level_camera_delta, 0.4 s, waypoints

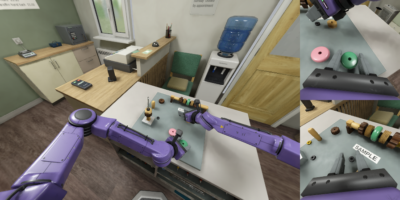R 225 541 457, -30 58 76, 93 1 36, 36. L 186 558 248, 68 57 45, 55 0 -84, 51. Base. Camera 605, 0 68 73, 100 0 0

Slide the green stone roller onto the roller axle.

R500499500500499500500 L465417531500501500490 B500500500
